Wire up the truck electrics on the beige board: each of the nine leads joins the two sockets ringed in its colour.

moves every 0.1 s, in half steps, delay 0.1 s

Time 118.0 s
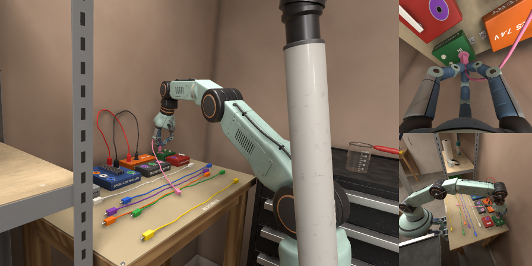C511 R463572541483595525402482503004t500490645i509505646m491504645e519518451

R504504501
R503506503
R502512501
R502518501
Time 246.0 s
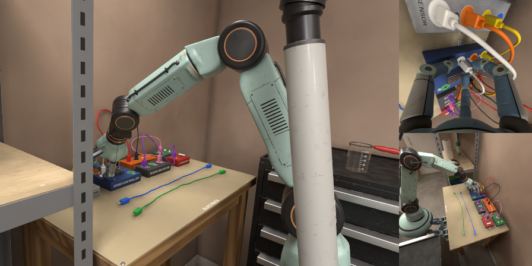C511 R429576457464581546457442569032t500473649i519512647m482510647e524482403

R490484510453496466500t500511498i496497500m505498500
R488488511453496466500t500511498i495497500
R491494511459496471500t500514499i491494500m505497500
R495498506477498484500t500507499i495497499m505497499
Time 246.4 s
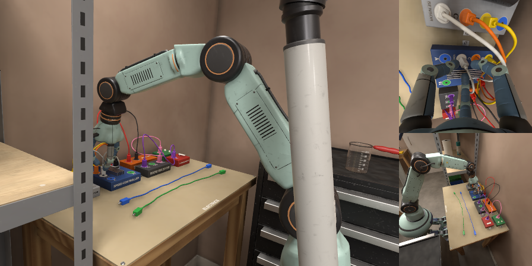C511 R428572458485598515446479581022t500480647i517510647m484509647e513491411

Rt500506500i495497500m505497500
Rt500505498i493497497m507496497
Rt500502500i499500500m501500500
R500502500t500506497i493497496m507496496
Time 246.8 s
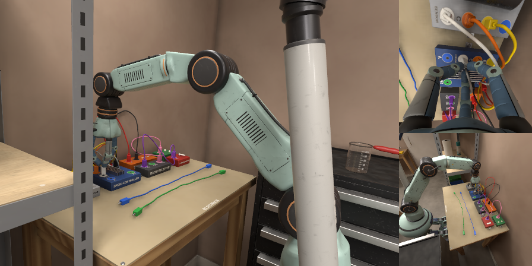C511 R427572458492600505444492582007t500489647i510505646m490506646e508496415

Rt500510495i488493493m512493493
R501502498t500505497i493496496m507496496
R503502497i495498498m505498498
R503504497
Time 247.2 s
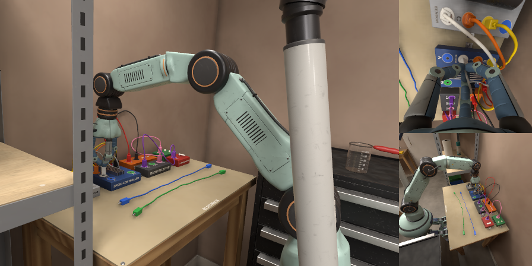C511 R427572458492600505444492582002t500491646i508504645m492504645e508496415

R501506498t500504499m505498498
R500512500
R500518500
R499524502498500499500t500504498
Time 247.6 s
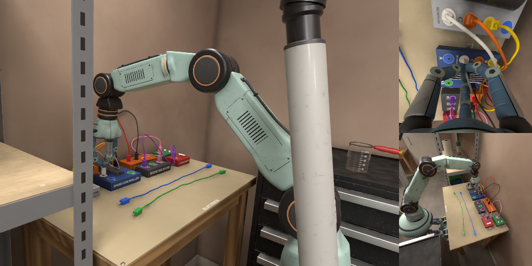C511 R428573458492600505444491582002t500491646i508504645m492504645e509496415

R499526502
R499526502
R497528500m505497498
R499518502
